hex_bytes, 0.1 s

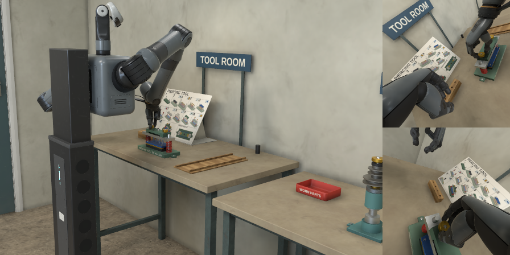R -203 459 2280, -1 100 1, 22 0 98, 21, tips 15 27 124, 25 65 124, 6 63 125, -13 42 57. L -371 377 2445, 0 100 0, -98 0 -21, 18, tips 17 -29 124, 25 -64 125, 6 -64 125, -13 -40 67. Base. Camera 1393, 0 20 98, 100 -1 0

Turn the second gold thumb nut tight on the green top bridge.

7F88058017F67FDA8DEF3800800800800800800800800800800800800800800800800800800D08800800800800800800800800800800800800800800800
